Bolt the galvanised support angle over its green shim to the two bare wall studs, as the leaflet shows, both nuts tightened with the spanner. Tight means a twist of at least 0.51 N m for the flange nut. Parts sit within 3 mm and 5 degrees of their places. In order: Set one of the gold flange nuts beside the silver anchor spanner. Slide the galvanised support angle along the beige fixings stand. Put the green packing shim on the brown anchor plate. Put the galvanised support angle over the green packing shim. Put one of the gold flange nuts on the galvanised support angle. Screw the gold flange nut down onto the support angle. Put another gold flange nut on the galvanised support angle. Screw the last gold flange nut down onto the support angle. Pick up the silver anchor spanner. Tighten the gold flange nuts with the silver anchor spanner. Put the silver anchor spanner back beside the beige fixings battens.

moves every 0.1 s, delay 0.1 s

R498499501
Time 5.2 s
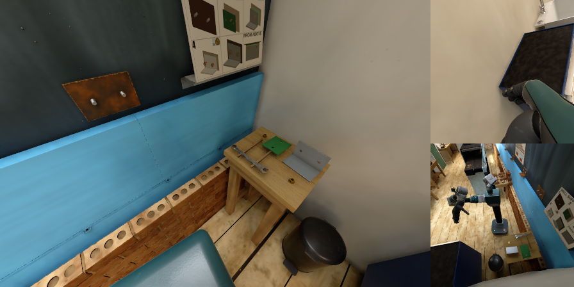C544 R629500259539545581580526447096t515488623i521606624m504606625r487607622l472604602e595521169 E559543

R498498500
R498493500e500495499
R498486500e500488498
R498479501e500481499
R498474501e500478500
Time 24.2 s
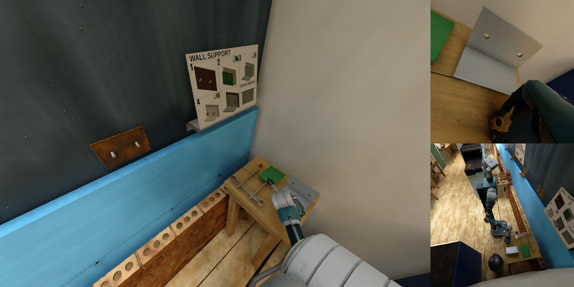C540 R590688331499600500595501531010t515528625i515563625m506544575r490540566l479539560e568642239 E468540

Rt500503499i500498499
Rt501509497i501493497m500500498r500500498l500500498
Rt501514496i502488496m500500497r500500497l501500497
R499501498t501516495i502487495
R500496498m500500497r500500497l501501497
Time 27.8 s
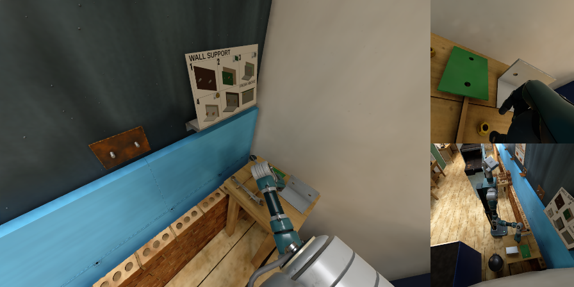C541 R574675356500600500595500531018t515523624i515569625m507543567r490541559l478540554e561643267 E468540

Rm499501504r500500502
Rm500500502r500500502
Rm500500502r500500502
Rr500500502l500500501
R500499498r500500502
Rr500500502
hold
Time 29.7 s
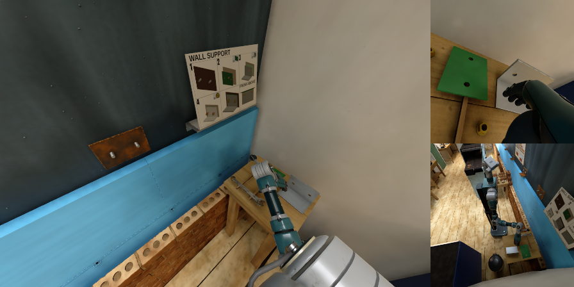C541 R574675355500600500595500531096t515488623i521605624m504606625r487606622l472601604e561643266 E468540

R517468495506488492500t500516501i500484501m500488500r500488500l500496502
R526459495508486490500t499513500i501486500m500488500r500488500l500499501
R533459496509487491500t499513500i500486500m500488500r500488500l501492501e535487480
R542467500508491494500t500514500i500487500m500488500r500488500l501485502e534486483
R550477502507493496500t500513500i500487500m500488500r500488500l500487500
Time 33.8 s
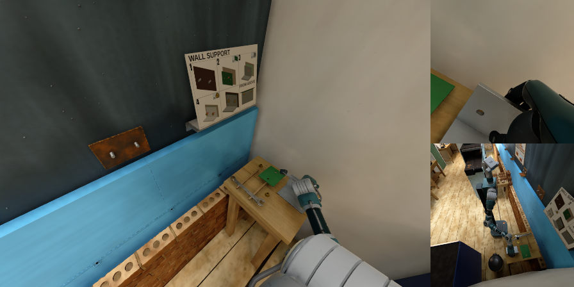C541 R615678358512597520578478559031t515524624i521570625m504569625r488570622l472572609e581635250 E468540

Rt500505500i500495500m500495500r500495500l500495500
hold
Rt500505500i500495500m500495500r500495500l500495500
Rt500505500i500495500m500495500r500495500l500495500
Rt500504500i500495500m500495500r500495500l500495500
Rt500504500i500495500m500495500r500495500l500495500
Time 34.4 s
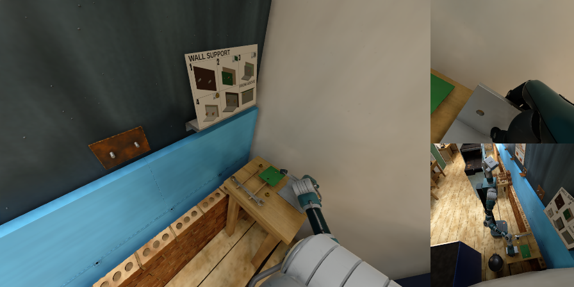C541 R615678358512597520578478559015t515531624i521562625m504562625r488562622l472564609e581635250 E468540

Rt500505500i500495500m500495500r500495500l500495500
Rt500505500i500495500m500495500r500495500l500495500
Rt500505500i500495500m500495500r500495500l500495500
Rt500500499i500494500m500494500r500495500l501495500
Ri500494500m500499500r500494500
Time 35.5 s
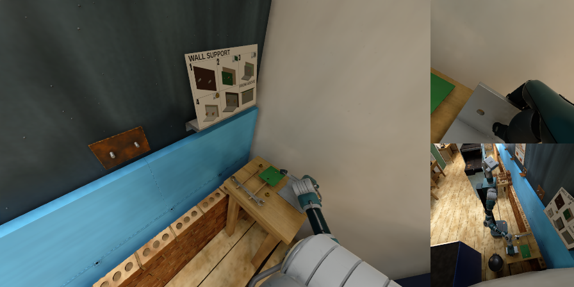C541 R614678358512597520578478559002t515538624i522554625m505554625r487555622l472557609e582635250 E468540

R487496487500499499500
R478496480500498500500i497485493
R473496476501498500500
R473496476501498500500i498483492r501496498
R474496477501498500500
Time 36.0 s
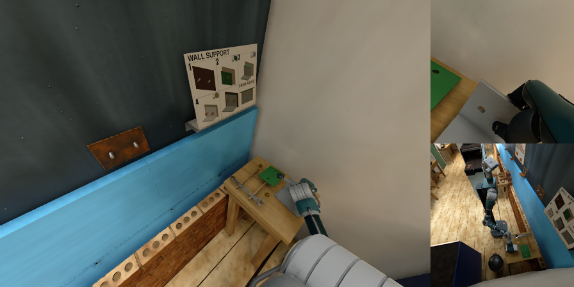C541 R606678350512597520576478562001t516539624i520556626m505554625r487553621l472554609e577637240 E468540

R474496477500498500500e494500478
R474496477500497500500
R475497476500497500500
R475497476500497500500e494497478
R474497477500498500500e505491479
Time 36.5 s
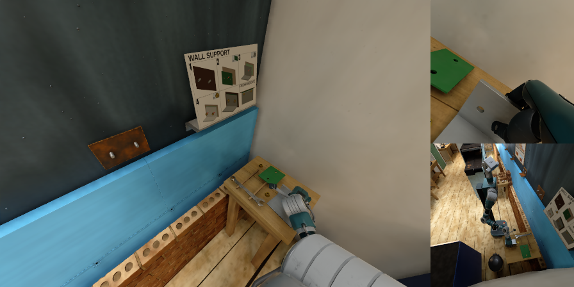C541 R594678339511597521573478565001t517539624i524556626m505554625r488553621l472554609e573637227 E468540

R475497477500498500500e510488481
R476497478500498500500e512487483
R477498479500498500500t500526488i495482492r500498499e508489483
R478497481501497500500e506491485
R479498481e508490487
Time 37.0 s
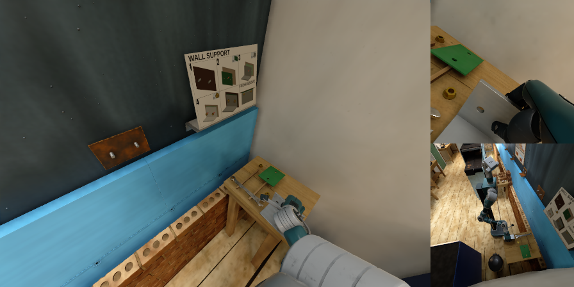C541 R582678329510597521570478567001t516539624i519556625m505554625r488553621l472554609e576632218 E468540

R480499482500498500500e507490489
R481500483499498500500e506491491
R484501486t501524489e505493493
Re504496497
hold
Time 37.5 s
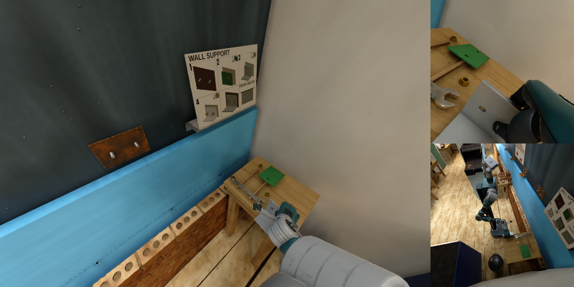C541 R574678322510597522568477570001t515539624i516556625m504554625r488553621l472554609e579628215 E468540

hold
Rt500519493i503485494m500494497
R498501498t500506498i501495499m500498499r500499500
R498501498t500499500i499500500m500501500r500501500l500501500
R498499498t500499500i499501500m500501500r500502500l500502500
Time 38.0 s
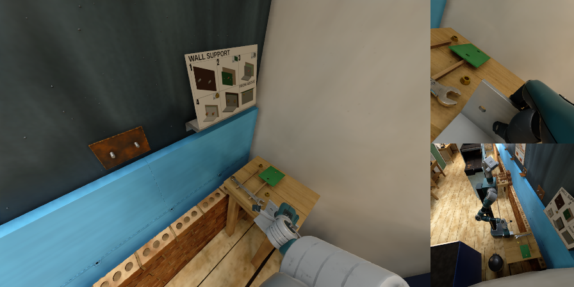C541 R574678321509597522568478570002t515539624i517557626m504555626r488553621l472554609e579628214 E468540

R499488499t500498500i499501500m500501500r500502500l500503500
R499475499t500497500i500501499m500501499r500502500l500503500
R499467499500500500500t500494500i500504499m501505499r500507500l500507500e512494503
R499466499t500489500i501511498m500509499r500509500l498512501e513493504
R499465499t500489500i503513498m500510499r500513500l500512501e512494506
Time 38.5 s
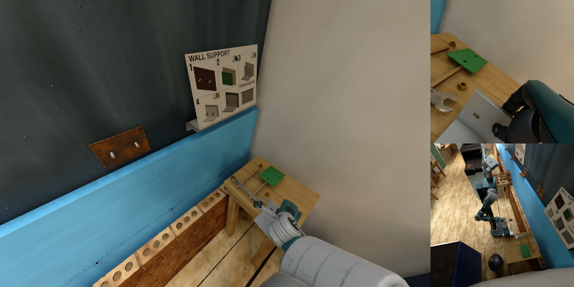C540 R574667321509597522568478570013t515534624i516562626m504561626r487559621l472560609e583626215 E468540

R499467500i504508500m500507500l500510500e510496507
R499479500t500496500i503502501
Ri502498501
hold
Ri501499500
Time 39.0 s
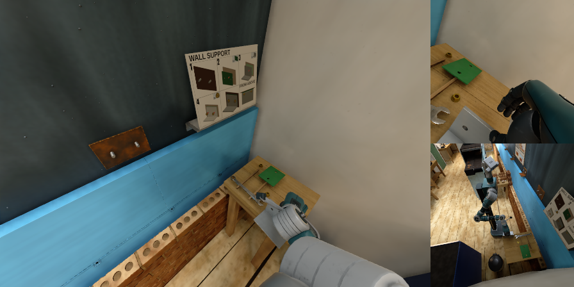C540 R574656321509597522568478570031t515524624i520570625m504570625r487570621l472573609e585625217 E468540

hold
hold
hold
R499501501
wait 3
Rt500498501i500503501m500501500
Rt500484502i500519499m500511500r500504501l500501500
Rt497464498i500538494m500528498r500515501l499511500
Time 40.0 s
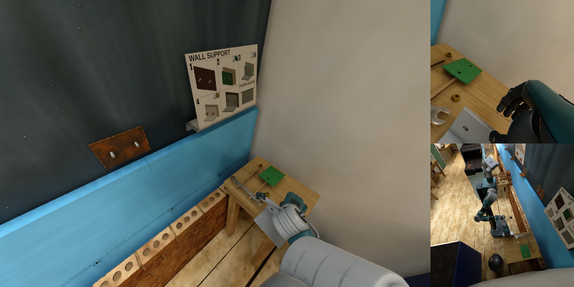C540 R574657322509597522568478570032t515524624i521570625m504570625r487571621l472573609e585625217 E468540

Rt498452488i500546487m500545491r500537496l498526495
Rt499459484i500538485m500547484r500551484l496538486
Rt500474485i500524487r500540485l498538478
Rt502488490i500512492m500516490l500523483
Rt502495494r500510494l502510490
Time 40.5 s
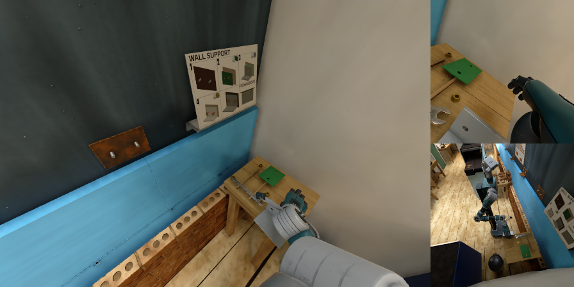C540 R574657322509597522568478570096t513467610i521627609m504627611r487624609l469617592e585625217 E468540

Rr500505496l500505493
R501497513495496498500t501507506i500493506m500494506r500494505l502495505
R506493539487489495500t500512510i500487510m500488510r500487510l502493507
R512490560481483494500i500487510m500488510e540489586
R516489568479479495500t500508506i500494504m500494504r500495504l501494506
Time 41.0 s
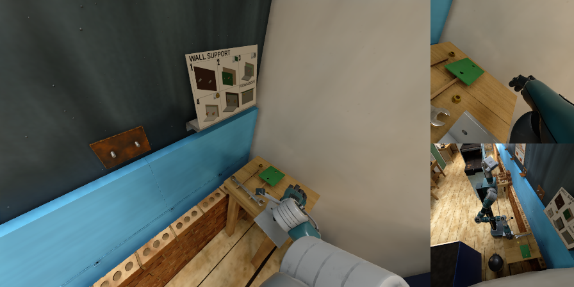C540 R575656328511598515563482576096t515470612i521624612m504624614r487623611l471618591e590625228 E468540

R517491563481477498500t500505503i500495503m500495503r500496503l500498502
R518495556484475501500t500504502i500497502l500497503
R520502547488473504500t500498499i500498501m500498501
R521509539493471507500t500502501i500494503m500496502
R519515531497471509500t500497499i500499501m500499501
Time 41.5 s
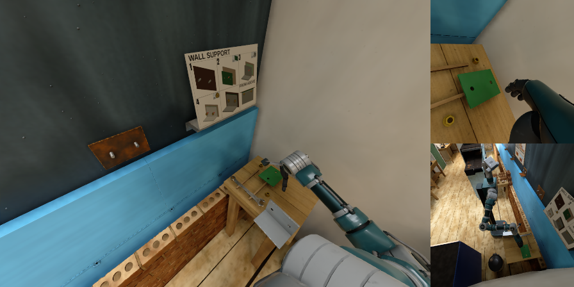C541 R584654357513598488526508596096t515479618i521615619m504615620r487615617l472612597e604612262 E468540

R514519526500471510500t500503501i500501500
R509521524502471510500t500511503i500497501m500497500
R504524523503471509500t500501501i500501500m500501500
R500525524504471509500
R496527526505471509500
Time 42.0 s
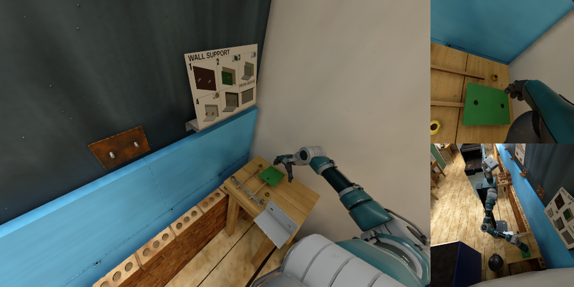C541 R590664373501599490468510594096t515483620i521612620m504613621r487615617l472612597e603606276 E468540

R493530525506474509500t500498499
R491535522506479508500
R490533515505485505500
R493519507504492502500
hold
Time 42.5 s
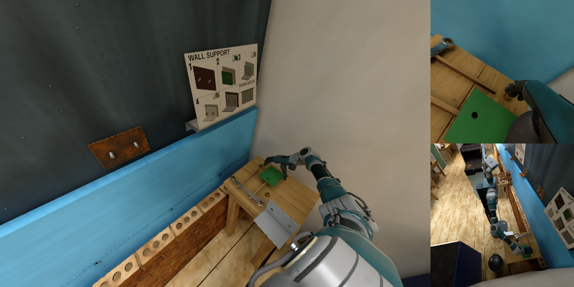C541 R587678384491599496436497577096t515480619i521614620m504615621r487615617l472612597e590611292 E468540

hold
R500499497500500500500
hold
hold
R499509498498500502500
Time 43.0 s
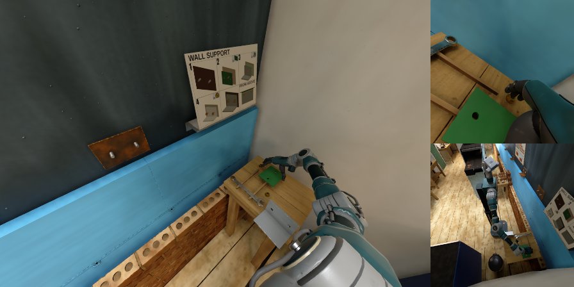C541 R587680385490599498434495575096t515480619i521614620m504615621r487615617l472612597e588612294 E468540

R499519497496500503500
R497524497496500503500
R498519497
R498510496
R499503496
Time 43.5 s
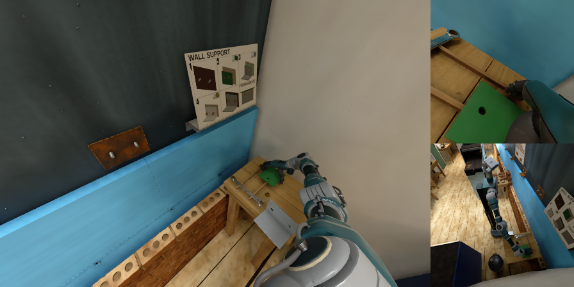C541 R586689385486599493434496575096t515480619i521614620m504615621r487615617l472612597e579610304 E468540

hold
hold
Rt500503502i500495503m500496502r500496502l500492506
Rt500509505i500489505m500491504r500491504l500488508
Rt500513506i500485505m500487504r500487504l500486508
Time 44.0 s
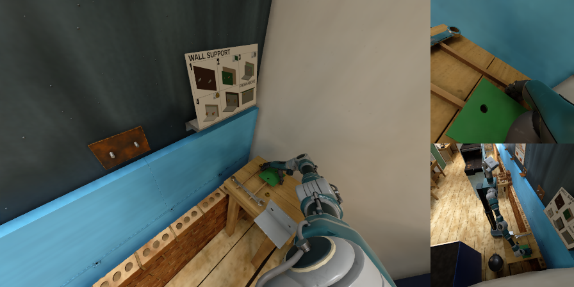C541 R586690385487599493434497575096t515480619i521613620m504614621r487614618l472610598e579610305 E468540

Rt500514504i500487503m500486503r500489503l500491505
Rt500504502i500503499m500487502r500490501l500493503
Rt500502501r500499500l500499500
Rm500489501l500498501
Rt499505502m499498501r501499500l500505498
